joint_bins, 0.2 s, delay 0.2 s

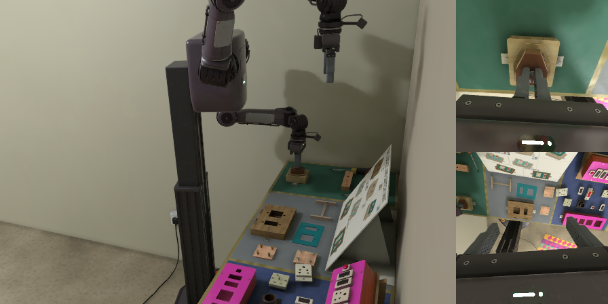R joints -12 146 33 103 -83 55 131, 425 -274 602, 0 0 -100, 0 -100 0, 110. L joints -14 1 10 102 -63 -86 -142, 342 223 72, -1 1 -100, -26 -96 -1, 8. Torso joints 932. Base. Camera 327 -1517 870, -16 91 -38, 99 15 -6

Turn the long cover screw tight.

128 128 128 128 128 128 128 255 129 128 128 128 125 127 126 1 128 128 128 128
